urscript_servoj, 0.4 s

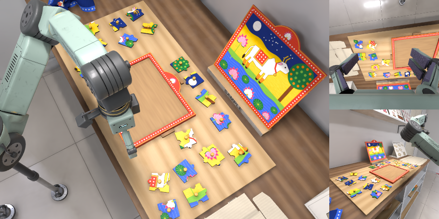R joints -42 120 57 106 50 109 100, 558 -141 1096, 0 0 -100, 0 100 0, 120. Torso joints 592. Base. Camera 534 -451 1764, 19 43 -88, 92 -40 0
servoj([-0.7408, 2.0879, 0.9880, 1.8506, 0.8732, 1.8987, 1.7530])
rq_move(0)
set_torso([0.592])
set_base([0.000, 0.000, 0.0000])

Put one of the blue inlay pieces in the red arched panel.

servoj([-0.7419, 2.0915, 0.9830, 1.8532, 0.8699, 1.8993, 1.7490])
set_base([0.072, 0.005, 0.1079])
